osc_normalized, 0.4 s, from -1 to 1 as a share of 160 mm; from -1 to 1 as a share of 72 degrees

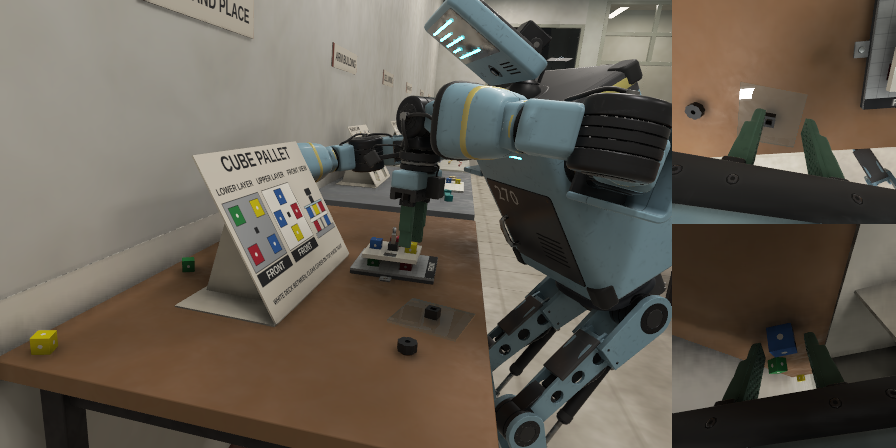R 763 -104 25, 35 60 -72, -86 50 0, 43. L 452 211 133, 2 1 -100, -70 -72 -2, 40. Base. Camera 754 980 352, -20 -95 -24, -98 20 5

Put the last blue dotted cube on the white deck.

[0.001, 0.002, -0.004, 0.000, 0.000, 0.000, 0.94, 0.000, 0.000, 0.000, 0.000, 0.000, 0.000, 0.27, 0.000, 0.000, 0.000]
